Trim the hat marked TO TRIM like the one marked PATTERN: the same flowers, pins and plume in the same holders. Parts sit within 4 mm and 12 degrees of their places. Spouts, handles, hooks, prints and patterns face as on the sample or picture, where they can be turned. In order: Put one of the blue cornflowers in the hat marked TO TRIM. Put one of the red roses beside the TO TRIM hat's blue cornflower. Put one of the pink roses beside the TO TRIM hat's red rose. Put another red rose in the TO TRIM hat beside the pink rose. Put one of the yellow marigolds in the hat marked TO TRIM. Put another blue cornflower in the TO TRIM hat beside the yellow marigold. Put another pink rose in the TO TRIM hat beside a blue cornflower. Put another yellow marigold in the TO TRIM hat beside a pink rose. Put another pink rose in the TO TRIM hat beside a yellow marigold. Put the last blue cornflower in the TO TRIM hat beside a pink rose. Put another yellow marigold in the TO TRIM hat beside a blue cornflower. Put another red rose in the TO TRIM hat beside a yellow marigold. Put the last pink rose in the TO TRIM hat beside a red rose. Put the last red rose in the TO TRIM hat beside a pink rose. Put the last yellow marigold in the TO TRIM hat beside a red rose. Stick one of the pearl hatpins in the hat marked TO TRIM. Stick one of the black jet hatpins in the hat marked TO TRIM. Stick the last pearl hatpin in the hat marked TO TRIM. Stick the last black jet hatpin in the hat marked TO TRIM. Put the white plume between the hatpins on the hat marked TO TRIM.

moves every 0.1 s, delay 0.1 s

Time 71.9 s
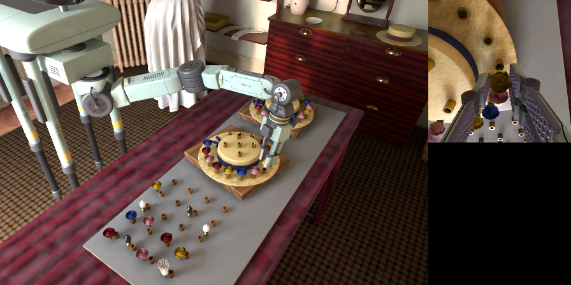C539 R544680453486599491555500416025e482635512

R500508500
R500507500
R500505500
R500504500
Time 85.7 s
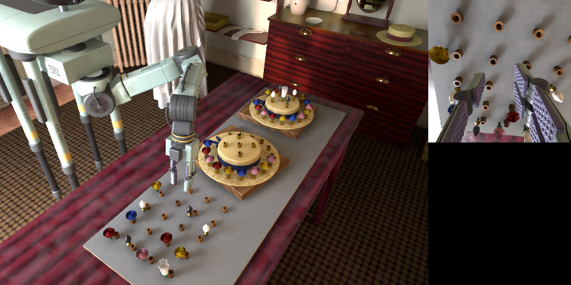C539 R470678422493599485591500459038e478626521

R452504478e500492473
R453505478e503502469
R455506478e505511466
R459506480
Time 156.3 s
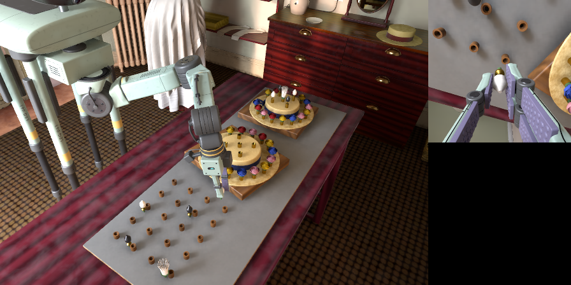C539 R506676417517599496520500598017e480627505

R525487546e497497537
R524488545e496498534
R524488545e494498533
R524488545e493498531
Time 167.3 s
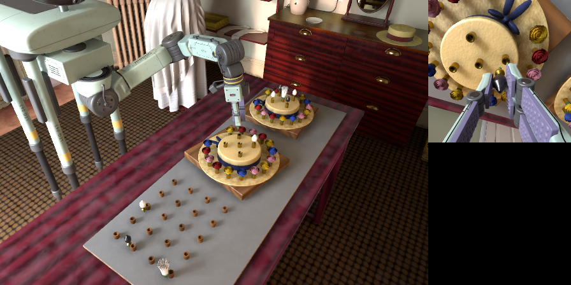C539 R522662486516599496520500598017e463626558

R502504503
hold
R500500500
hold
R500501500
R500506499
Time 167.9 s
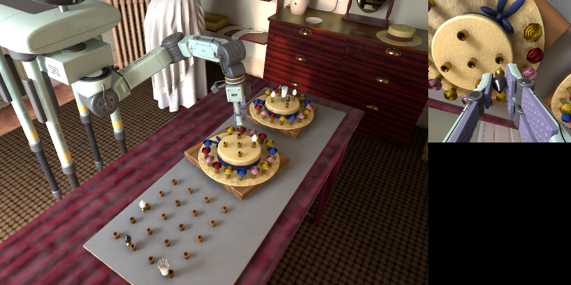C539 R523663487517599497520500598017e462627560

R500512500
R500514500
R500514500
R500511500
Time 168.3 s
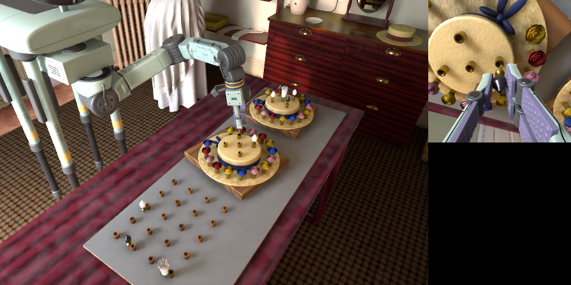C539 R523668487517599497520500598017e463630561

R500508500
R500507500
R500506500
R500505500
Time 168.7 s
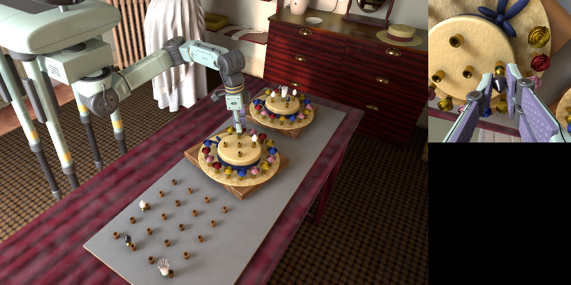C539 R523672487517599497520500598017e463632561

R500505500
R500504500e499499501
R500503500
hold
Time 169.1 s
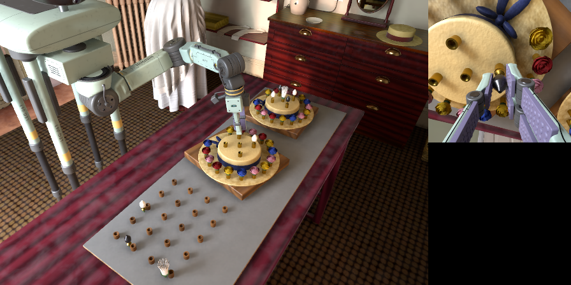C539 R523673487517599497520500598017e463632561

hold
R500501500500500500514
hold
hold
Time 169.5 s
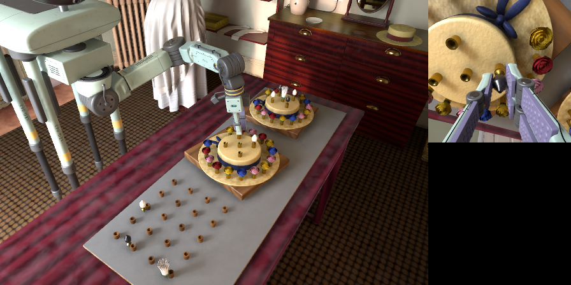C539 R523674487517599497520500598018e462632561

hold
hold
hold
R500497500
R500492500
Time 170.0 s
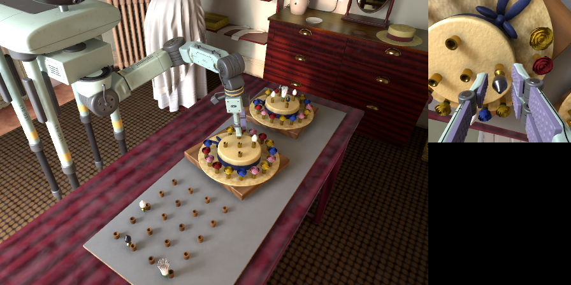C539 R523674487517599497520500598031e462632562

R499483499
R497472497
R488473490e499483493
R475484478e500485492
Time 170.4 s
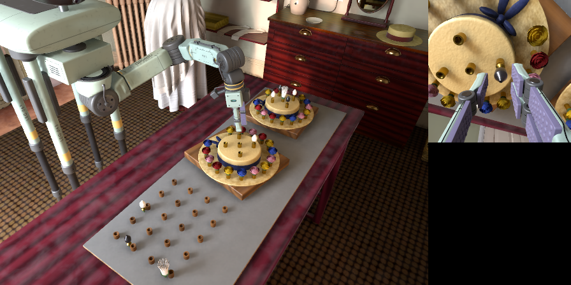C539 R522665486517599497520500598031e462627559

R466495469e502490491
R463502467e504493490
R461506466e506494487
R463509468e507495486
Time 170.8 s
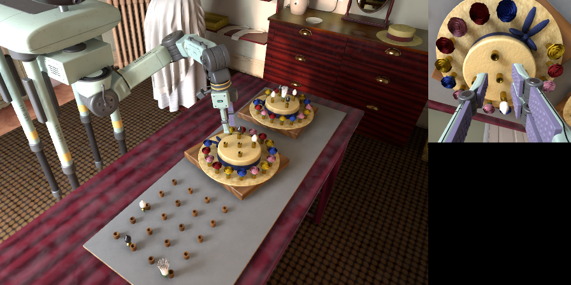C539 R509663474517598497520500598031e463624556

R463510468e508496484
R462509467e508494481
R463509467e509493478
R462509466e510492474
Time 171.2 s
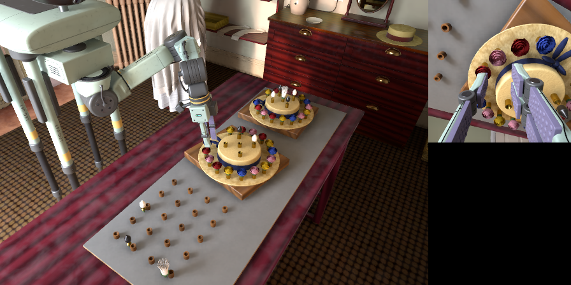C539 R491667458517598497520500598031e467621547

R462509466e514501471
R462509467e517510467
R463509467
R463508467
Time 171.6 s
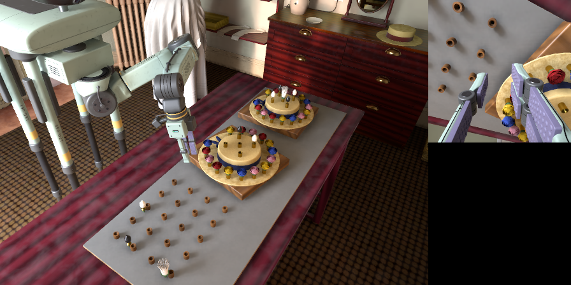C539 R475671443517598497520500598031e474622532

R463508468
R462509467e511507455
R463510467e510510454
R465510468e504503457
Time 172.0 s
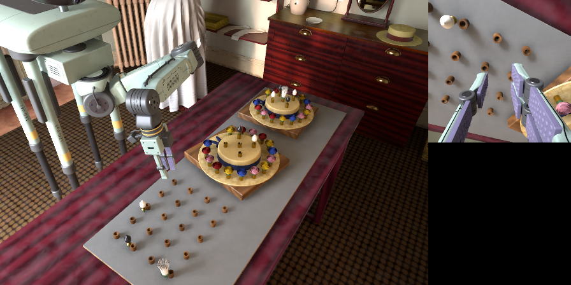C539 R461674430517598497520499598031e477622518

R468510472e499498460
R474510478e498499469
R481510483e498500477
R490508490
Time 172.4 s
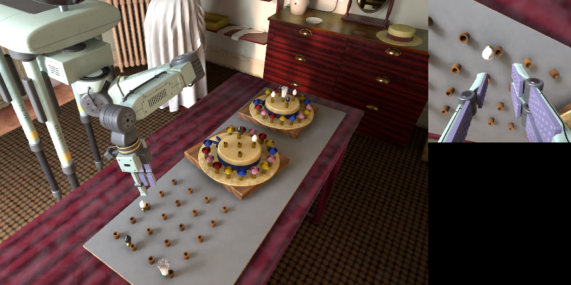C539 R447679418517598497520499598031e477622500

R496505496
hold
R499501500
hold
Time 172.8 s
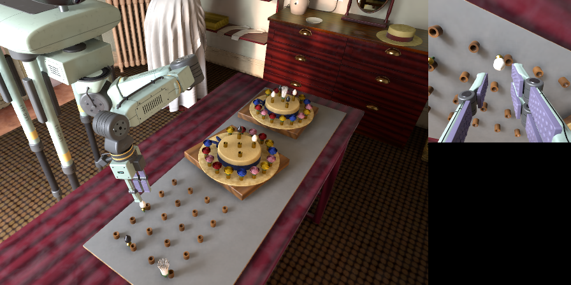C539 R444681415517599497520500598031e477622497

R500500500
R500501500
R500505500
R500510500
R500515500
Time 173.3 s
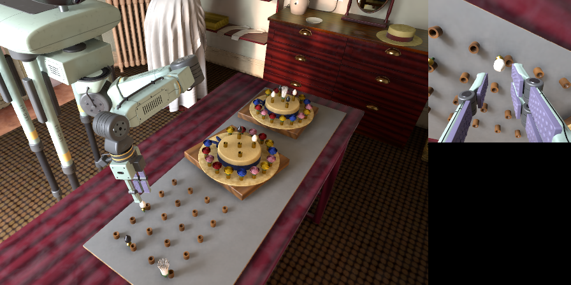C539 R444683415517599497520500598031e478623497

R500517500
R500518500
R500515500
R500512500
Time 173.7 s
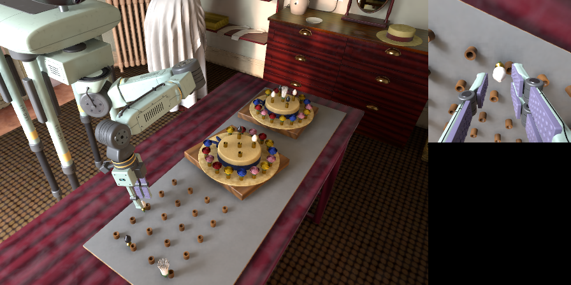C539 R444689415517599497520500598031e479626496

R500508500
R500505500
hold
hold
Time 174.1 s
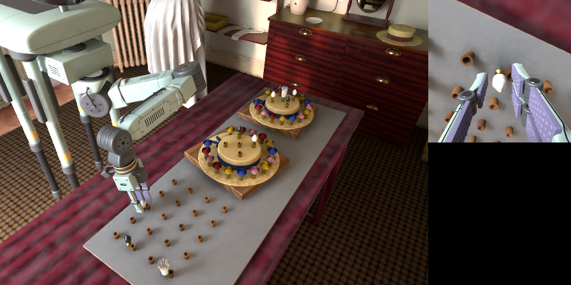C539 R444693415517599497520500598031e479628495

R500500500500500500483
hold
hold
hold
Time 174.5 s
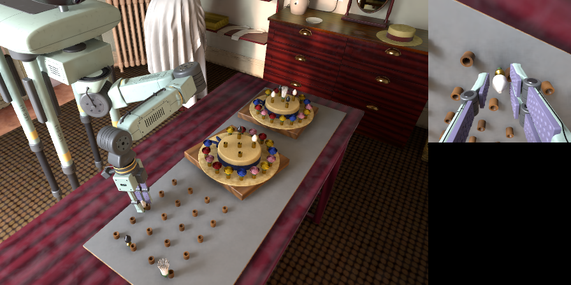C539 R444693415517599497520500598023e479628495

hold
hold
hold
R500500500500500500495
hold
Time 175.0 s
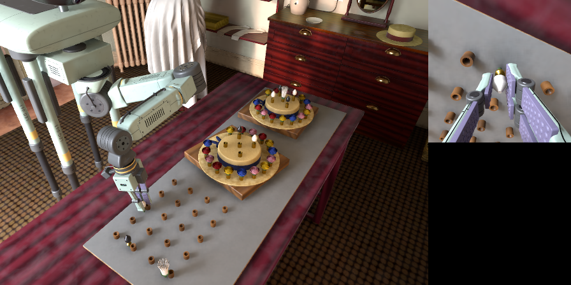C539 R444693415517599497520500598017e479628495

hold
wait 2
R500495500e499495502
R501488501e498492504
R505478505e498490510
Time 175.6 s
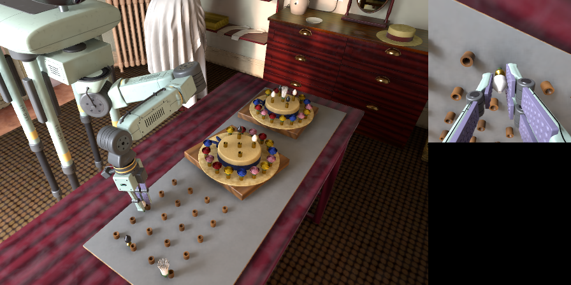C539 R444692415517599497520500598017e479626496

R512472510e499490518
R523473519e500492531
R531478528e501497541
R536482532e500501546
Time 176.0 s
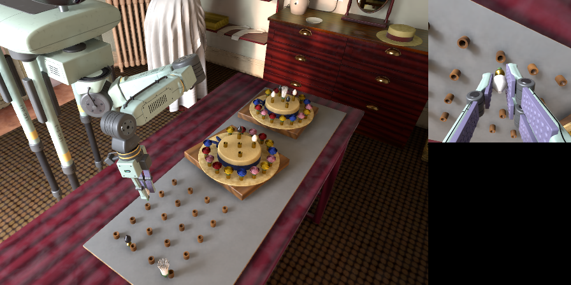C539 R451681422517599496520500598017e478624509

R538485533e498503546
R539487533e496505544
R538488533e495506541
R539488534e493506539
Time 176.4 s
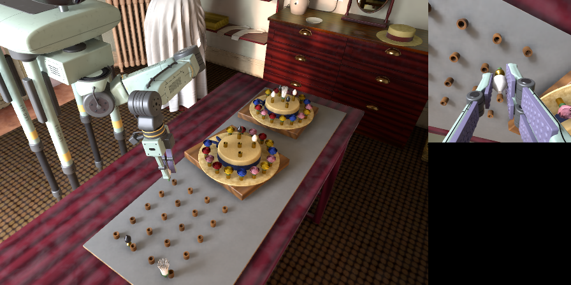C539 R467674436516599496520500598017e477626528

R539487533e492507536
R537488532e491506532
R538487533e490505530
R539487534e489503527
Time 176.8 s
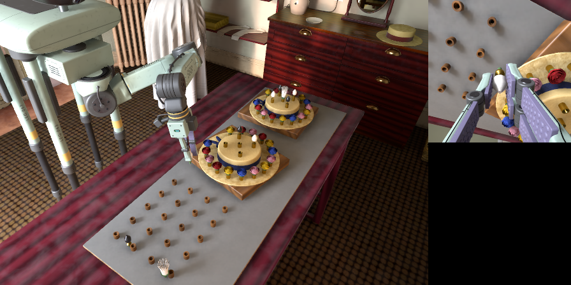C539 R484669451516599496520500598017e473629543

R539487534e490505524
R537489533e487495521
R535491530e484486519
R531492527e488491515
